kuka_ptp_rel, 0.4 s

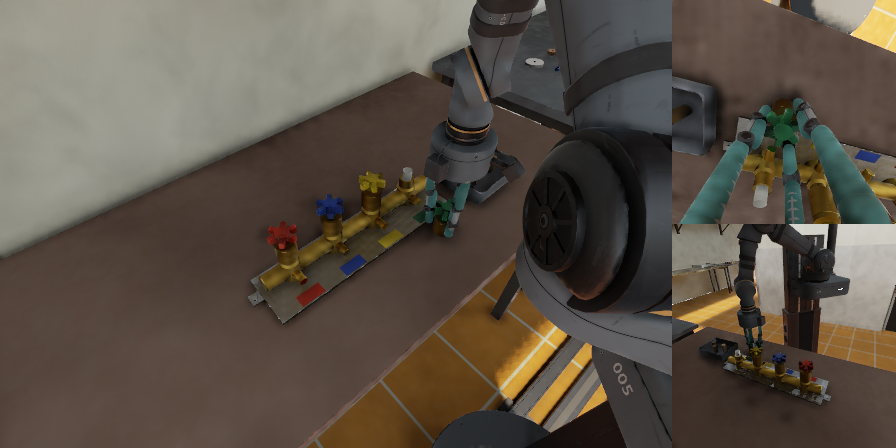R joints 24 63 51 115 -5 17 -104, 221 -400 32, 0 0 -100, -23 97 0, 42. Torso joints 814. Base. Camera 364 92 552, 10 -67 -74, -99 -9 -6

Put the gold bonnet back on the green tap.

GRIP(28.8)
